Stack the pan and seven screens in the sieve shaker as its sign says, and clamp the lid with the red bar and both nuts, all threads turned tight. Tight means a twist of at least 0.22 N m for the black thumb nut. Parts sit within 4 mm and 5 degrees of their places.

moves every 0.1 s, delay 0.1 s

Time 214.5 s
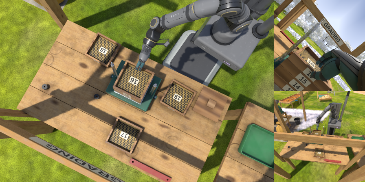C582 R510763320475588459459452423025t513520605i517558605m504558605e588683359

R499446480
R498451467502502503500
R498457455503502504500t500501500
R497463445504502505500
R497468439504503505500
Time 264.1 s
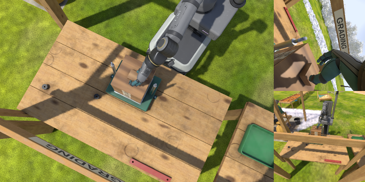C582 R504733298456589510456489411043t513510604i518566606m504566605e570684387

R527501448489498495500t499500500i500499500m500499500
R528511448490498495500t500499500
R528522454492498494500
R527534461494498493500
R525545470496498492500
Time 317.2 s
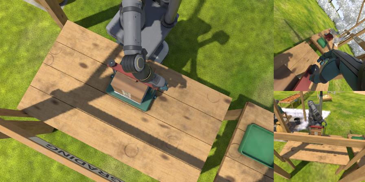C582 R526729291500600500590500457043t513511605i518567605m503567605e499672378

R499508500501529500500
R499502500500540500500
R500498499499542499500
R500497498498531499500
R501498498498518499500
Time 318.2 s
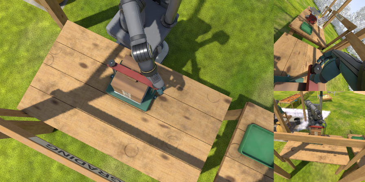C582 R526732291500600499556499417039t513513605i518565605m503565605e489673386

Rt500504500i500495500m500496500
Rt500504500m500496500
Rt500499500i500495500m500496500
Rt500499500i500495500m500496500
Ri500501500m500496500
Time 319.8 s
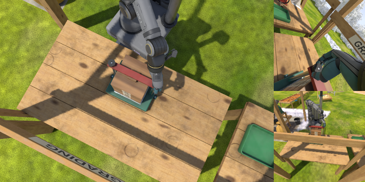C582 R526732291500600501499501400024t512520604i517556605m503558605e495672389

R497499499499558500500
R497499499500558500500
R497499499499558500500
R496499500500558500500t514536484m501484494
R496499501500558500500e531512460
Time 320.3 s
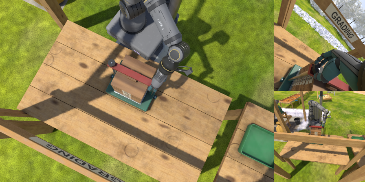C582 R526732290500600500427500431022t504521603i522553605m503559605e504673378

R496499501500558500500t518536483
R497499501500557500500t520536483
R498499502500558500500t523536483
R498499502500555499500t525536482i494480490m499484493
R499499502500540500500
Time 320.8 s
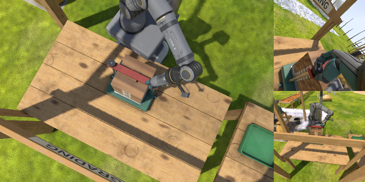C582 R525733290500600500400500504019t499522602i523551604m505558605e515679362

R499499501500497500500t528536482i494480490
hold
hold
Rt527536482i495478489
hold
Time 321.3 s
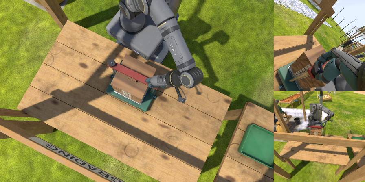C582 R525732290499600499401499516020t500522602i521552604m505558605e517680359

Rt521534486i495478489m499486494
Rt511514498i497492497m499494498
Rt500499500i500501500m501500500
Rm501501500
Rt501498500i500502500m501502500
Rt502498500i500502500m500502500
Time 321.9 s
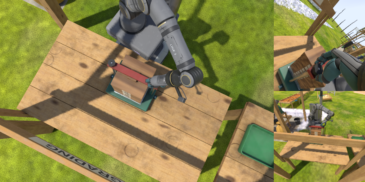C582 R525732290499600499401500516024t498520602i522554605m505559605e517680359

Rt502496500i500504500m500504500
Rt509489501i500511500m499510500
Rt511491502i497514500
Rt510495502i497510500m499505500
Rt506499501i496503500m499499500
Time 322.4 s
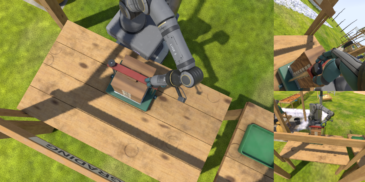C582 R525732290500600499401500517042t505512603i522564605m505568605e517680359

hold
R499499500t502501500
R499494500
R499487501
R499487501
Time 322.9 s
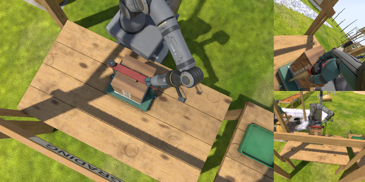C582 R525732290500600499401500517043t512511604i518567605m504567605e517680359

R499491502
R499496501
hold
hold
hold
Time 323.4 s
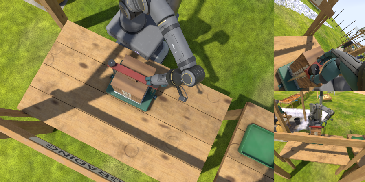C582 R525729291500600499401500517043t512511604i518567605m504567605e517680359

hold
hold
R498500500
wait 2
R498499500500481500500
R498499500500462500500
R498499501500447500500
R499499501500442500500
R499499501500441500500
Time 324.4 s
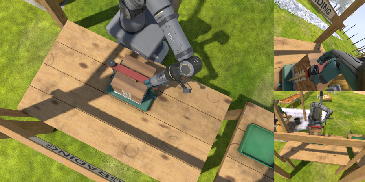C582 R525729291500600500405500469043t512511604i518567605m504567605e510675369

R499499500500441501500
R499499501500441501500
R499500500500441500500
R499499500500441500500
R498499500499441500500
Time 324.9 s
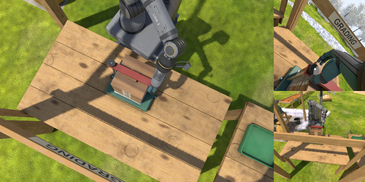C582 R525729291500600500452500412043t512511604i518567605m504567605e500672383

R499499500499440500500e475502517
R499498500499443500500
R498495499499458500500
R497491498499475500500
R493484499499486500500
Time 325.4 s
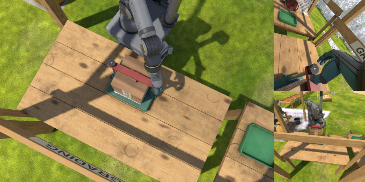C582 R525728291500600500524500403043t512511604i518567605m504567605e491672390

R488479501500489500500
R478478505500486500500
R469480509500483500500
R458488514500480500500
R450496520501478500500e469509513
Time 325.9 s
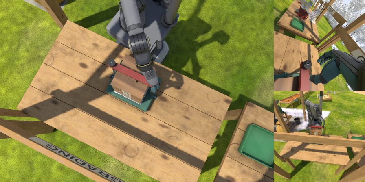C582 R518721292500600499543499410043t512511604i518567605m504567605e487673391

R444504524501477500500e464513515
R442508528501477500500
R441509530501477500500
R442508532500477500500
R446508532500477500500
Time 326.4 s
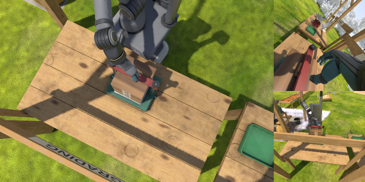C582 R496722303501600500569499428043t512511604i518567605m504567605e473678397

R452509530500478501500
R461511525501481501500
R470512519501485501500e481513504
R480511512501490501500
R488509507501494500500
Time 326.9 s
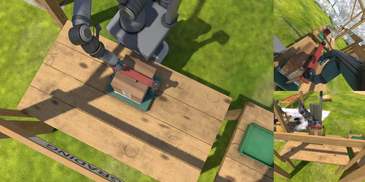C582 R479726314501600500586499449043t512511604i518567605m504567605e463685402

R495506503
R498503501500498500500
hold
hold
hold
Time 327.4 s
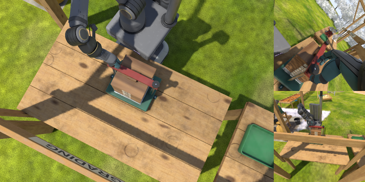C582 R477729315500600500588500453043t512511604i518567605m504567605e460687402

hold
hold
R500500499
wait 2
R501507500
R502513500500501500500
R502513500500505500500
R501508499500508500500
R500503500500507500500
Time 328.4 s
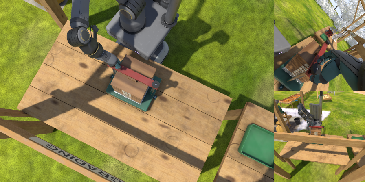C582 R478732315500600500587500451043t512511604i518567605m504567605e461687403

hold
R500500500500502500500
Rt501503500i500498500m500497500
Rt501505500i500495500m500495500
Rm500495500
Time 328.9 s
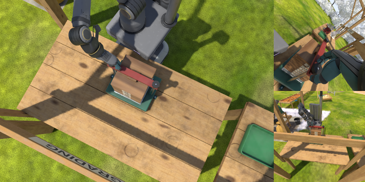C582 R478732315500600500584500446042t512512604i518567605m504567605e462686404

Rt500504500i500495500m500495500
Rt500500501i500496500m500495500
Rt500499500i500496500m500495500
Ri500496500m500495500
Ri500496500m500495500
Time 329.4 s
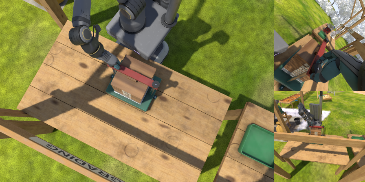C582 R478732315500600500584500446032t513515605i518560605m504559605e462686404

Ri500496500m499500500
Ri500496500
Rt500506500i500498500m500497499
Rt501517497i500491497m501493498
R499500500500503500500t501520496i500489497m501492498
R499499499500518500500t502522494i499487495m500492497
R500499499500535500500t503525492i499485494m500491496
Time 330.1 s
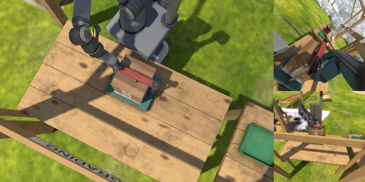C582 R478732315500600500583500445026t512517604i518555605m504556605e463686405

R500499499500549500500t504527492i499484494m500490496
R500499499500555500500e549489531
R500499499500557500500
R500499499500557500500t504530489i499482493m501489496
R500499499500557500500t505534487i498479491m501488495
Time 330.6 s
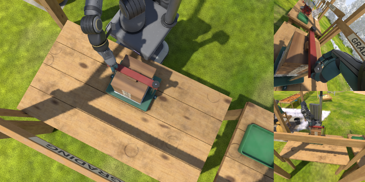C582 R478732315500600500537500407025t512517604i518555605m503556605e478682415

R500499499500557500500t506537484i498477490m501486494
R500499499500557500500
R499499499499557500500
R499499499499558500500e544494481
R499499499500558500500
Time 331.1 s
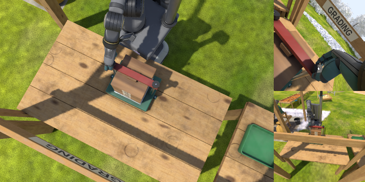C582 R477732314500600501459501409024t510519604i518555605m503556605e502678415

R499499499500558500500t510535485
R500499499500558500500
R500499500500558501500
R500499500500558501500
R500499500500558500500
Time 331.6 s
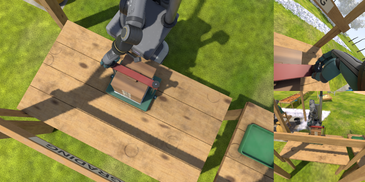C582 R477733314500600500403500475024t510519604i519555605m503556605e512674398

R500499500500558500500
R500499499500558500500
R500499500500558500500
R501499500500557500500t510535484
R501499500501558500500
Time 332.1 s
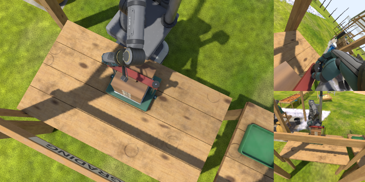C582 R476733314500600499415501553024t511519604i519555605m503557605e500672378

R502499501501558500500t508534485m501483493
R502499501501555500500
R503499501501540500500
R501499500500490500500
Rt512533485m499481491
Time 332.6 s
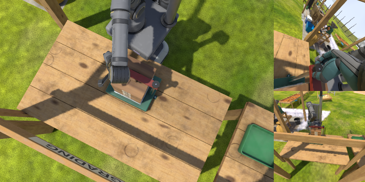C582 R475733314500600500467500594022t509521603i519553604m505558606e491675368

hold
hold
Rm501484493
R500500500500501500500
hold
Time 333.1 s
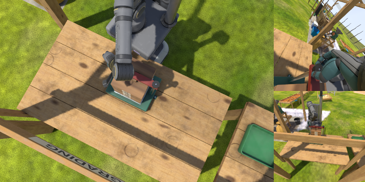C582 R476733314500600499448501585022t513520604i519553604m502557605e494674371

hold
hold
R499500500500500500500
hold
hold
hold
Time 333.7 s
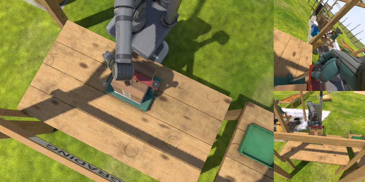C582 R475733314499600499449501586023t513520604i517553605m503557605e494674371

Rt507529488i498482493m502486495
R501499500t503513497i499492498m501494499
R502499500501499499500t500499500i501500500m499500500
Rt500499500i501501500m499501500
Rt500499500i500501500m499502500
Rt500499500i500502500
R501499500500500500500t500496500i500504500m500504500
Rt500492500i499511500m501509500
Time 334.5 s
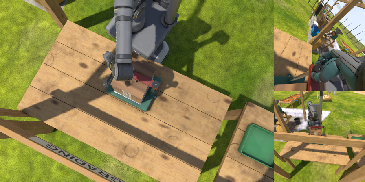C582 R476733314500600499448501585028t513518604i519557605m502560605e494674371

Rt500494500i499513500
R499499500i499509500m501504500
Ri500503500m501501500
Ri500499500
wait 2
R499499500
R501494500
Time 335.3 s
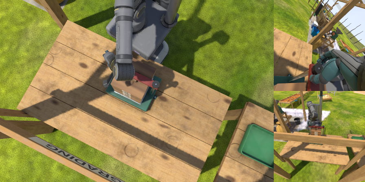C582 R476732314500600499448501585044t513511604i518567605m503567605e494674371

R502487501
R502486501
hold
hold
hold
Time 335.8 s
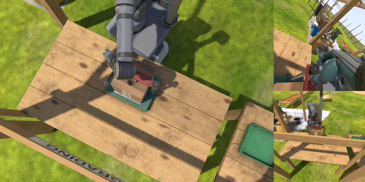C582 R477729315500600499448501585044t513511604i518567605m503567605e495673372

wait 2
R498500500500496500500
R498500500500478500500
R499500500500458500500
R500500500500442500500
R500499500500438501500
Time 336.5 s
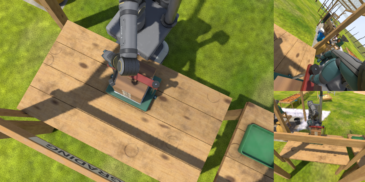C582 R477729314500600499427501568044t513511604i518567605m503567605e497673375

R499499500500453501500
hold
hold
hold
R499500499500499500500
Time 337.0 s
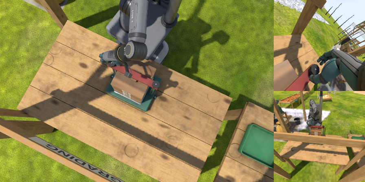C582 R477729314500600499403500525044t513511604i518567605m503567605e507672389

hold
hold
R499507500
R499512500500503500500
R498512501500518500500
R498507500500532500500
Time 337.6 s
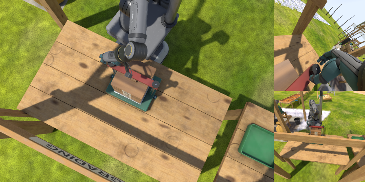C582 R477730314500600499403500525044t513511604i518567605m503567605e507672388

R498503500500531500500
hold
hold
Rt500503501i500497500m500497500
Rt500505501i500495500m500495500
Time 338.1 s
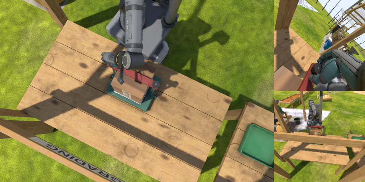C582 R477732314499600499415500553044t513511604i518567605m503567605e502672380

Rm500495500
Rt500505500i500495500m500495500
Rt500505500i500495500m500495500
Rt500505500i500495500m500494500
Rt500505500i500495500m500499500
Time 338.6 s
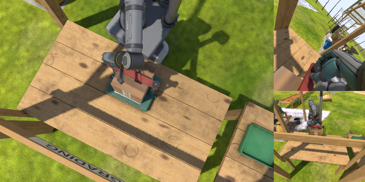C582 R477732314499600499415500553031t513517605i518561605m503561606e502672380

Rt500507498i500496499m500497499
Rt502522493i499487496m501492497
Rt504534485i499478492m501487495
R499500500500502500500t504537482i499476490m501486494
R498499500500508499500t504537482i499475490m500485494
R498499500500515499500
R498499500500521499500
